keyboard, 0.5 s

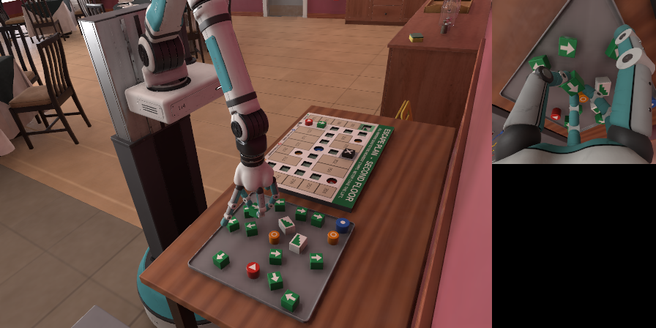R -25 615 714, -1 100 -1, 78 0 -63, 30, tips 0 -22 146, 90 -29 145, 13 19 146, -14 20 145, -97 -31 142. Base. Camera 689, -5 55 83, 100 9 0

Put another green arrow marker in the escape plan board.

> d85 w108 q1 x15
